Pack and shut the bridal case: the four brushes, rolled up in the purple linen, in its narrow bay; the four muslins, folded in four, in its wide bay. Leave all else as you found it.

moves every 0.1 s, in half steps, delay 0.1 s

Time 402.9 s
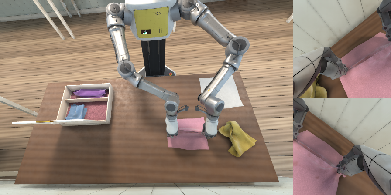C564 R521742305500600501497501400000t517543636i526555636m506555636r489552631e453683387 L571743303500600501502499600000t518453634i527449635m506446636r489448632e611667405

R498490502t503527489 L498490502t502479491
R498494502t503527489 L498494500t502479491
Rt503527489 Lt502479491
Rt503527489 Lt502479491
Rt503527489 Lt502479491
Rt503527489 Lt502479491
Rt503527489 Lt502479491
R498498502t503527489 L497498504t502479491
R497494504t503527489 L497492504t502479491
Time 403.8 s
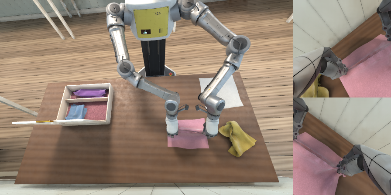C564 R521741305500600501497501400000t517543636i526555636m506555636r489552631e452682387 L571741303500600501502499600000t518453634i527449635m506446636r489448632e611666405

R497484504t503527489 L500482502t502479491
R498472502t503527489 L497472504t502479491
R495462503t503527489 L497462504t502479491
R495452503t503527489e485472492 L497452504t502479491e502466500
R492446503500498498500t503527489e482468487 L493446505t502479491
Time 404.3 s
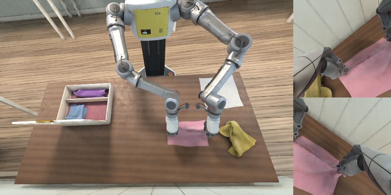C564 R521734305500600501497501400000t517543636i526555636m506555636r489552631e450678385 L570734304500600501502499600000t518453634i527449635m506446636r489448632e612661405

R487446504t503527489 L489444507t502479491
R483446506t503527489 L483446508t502479491
R477448507t503527489 L477448507t502479491
R467454505t503527489 L469452508t502479491
R461460507500498500500t503527489 L462458509t502479491
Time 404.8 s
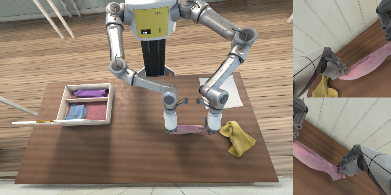C564 R517719306501600501498501400000t517543636i526555636m506555636r489552631e441672382 L566719305500600501502499600000t518453634i527449635m506446636r489448632e613653405

R455468506t503527489 L456466510t502479491
R449476505502498500500t503527489 L450474511500498500500t502479491
R445484506t503527489e446490498 L446484511t502479491e477490479
R443490506500498500500t503527489e443492500 L442490508500498500500t502479491
R441496506500498500500t503527489 L442496508t502479491
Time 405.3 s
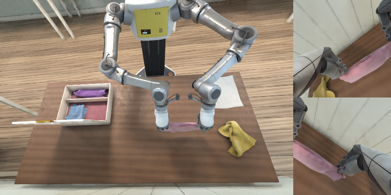C564 R504712307501600501499501400000t517543636i526555636m506555636r489552631e427670382 L553712307500600501501499600000t518453634i527449635m506446636r489448632e608650401

R441498504t503527489 L442498508500498500500t502479491
R443500504502498500500t503527489 L442500508t502479491
R443500506t503527489 L442500508500498500500t502479491
R443500506500498500500t503527489 L444500510t502479491
R443502506t503527489 L442500510t502479491
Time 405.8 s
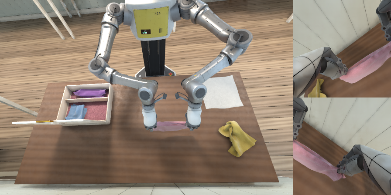C564 R488711308501600501501501400000t517543636i526555636m506555636r489552631e412671384 L537711309500600501499499600000t518453634i527449635m506446636r489448632e601651396

R443504506t503527489e450496513 L444504510500498498500t502479491e465500479
R442508508t503527489 L444506510t502479491
R444510510t503527489 L444508512500500500500t502479491
R448512511500498500500t503527489 L448512513t502479491
R454512510t503527489 L456514512t502479491
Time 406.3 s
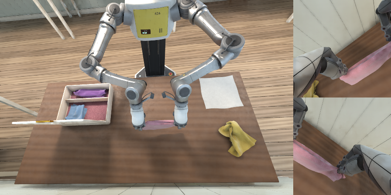C564 R472713310501600501502501400000t517543636i526555636m506555636r489552631e398672389 L522713312500600501498499600000t518453634i527449635m506446636r489448632e591653391

R462512509t503527489 L462514509t502479491
R473510508t503527489 L473510508t502479491
R483506506t503527489 L483506506t502479491
R491504507t503527489 L491504507t502479491
R495504509t503527489 L497504508t502479491
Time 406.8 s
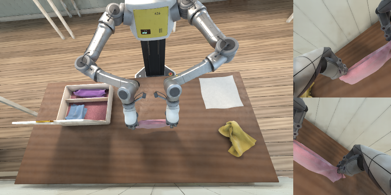C564 R465715312501600501502501400000t517543636i526555636m506555636r489552631e392673392 L514715313500600501498499600000t518453634i527449635m506446636r489448632e587655389

R496506514t503527489 L498506514t502479491
R497510522t503527489 L497508520t502479491e506502503
R496514530t503527489 L496512526498500500500t502479491e509502505
R495516536t503527489 L495516534t502479491e508506503
R495518538498500500500t503527489 L497518538t502479491
